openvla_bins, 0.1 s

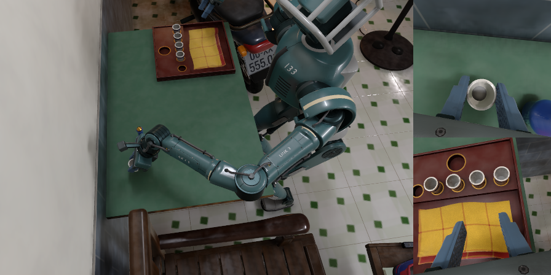R -15 -542 1384, -51 55 66, -24 -83 50, 46. L -255 90 1112, -53 44 73, 0 -86 52, 36. Base. Camera 1067, 1 -51 -86

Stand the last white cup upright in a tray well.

128 128 128 128 128 128 107 143 122 126 128 130 132 0 128 128 128
